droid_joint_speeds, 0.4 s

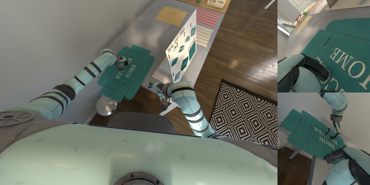R joints 9 18 -35 140 54 -115 47, 300 -62 913, 0 0 -100, 75 66 0, 81, tips 13 -10 103, 18 89 104, 3 90 105. L joints 34 33 -35 86 55 -66 29, 538 166 818, 0 0 -100, -89 45 0, 31, tips 12 -17 104, 18 -61 106, 3 -61 105. Torso joints 295. Base. Head 6 63. Camera 91 7 1400, 38 4 -92, 10 -100 -1

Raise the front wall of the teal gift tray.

[0.00, 0.00, 0.00, 0.00, 0.00, 0.00, 0.00, 0.00, 0.000, 0.000, 0.000, 0.000, 0.000, 0.000, 0.000, 0.000, 0.000, -0.01, -0.01, -0.01, -0.02, -0.02, 0.03, -0.02, 0.62, 0.000, 0.000, 0.000, 0.000, 0.000, 0.000, 0.000, 0.000, 0.000, 0.000, 0.000, 0.000, 0.000, 0.00, 0.00]
